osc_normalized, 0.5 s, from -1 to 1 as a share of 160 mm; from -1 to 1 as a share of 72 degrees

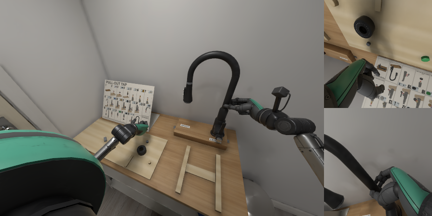R 631 21 1033, 15 90 -40, 99 -16 1, 19, tips 24 29 124, 25 63 125, 5 62 124, -10 43 56, -22 42 51. L 428 441 899, 69 71 -12, -38 50 78, 16, tips 15 -25 124, 16 -69 125, 6 -44 74, -10 -40 66, -21 -39 60. Base. Head 32 31. Camera 118 47 1340, 67 46 -59, 53 -84 -5

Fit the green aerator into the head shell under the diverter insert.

[0.000, 0.000, 0.000, 0.000, 0.000, 0.000, 0.92, 0.000, 0.000, 0.000, 0.000, 0.000, 0.000, 0.000, 0.000, 0.000, 0.000, 0.000, 0.000, 0.000, 0.000, 0.000, -0.305, 0.454, -0.166, -0.493, -0.200, 0.245, 0.61, 0.000, 0.000, 0.000, 0.000, 0.000, 0.000, 0.000, 0.000, 0.000, 0.000, 0.000, 0.000, 0.000, 0.000, 0.000, 0.000, 0.000, 0.000, 0.000, 0.000]
